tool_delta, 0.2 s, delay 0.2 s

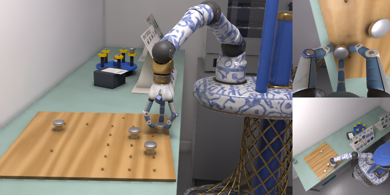R 61 482 1169, 0 100 -1, -79 1 62, 47, tips 0 -31 147, 27 16 146, -27 16 146. Base. Camera 530, 1 32 95, 100 -2 0

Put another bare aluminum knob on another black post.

R500500506500500500501t500500500i500499500m499500500 B500500500
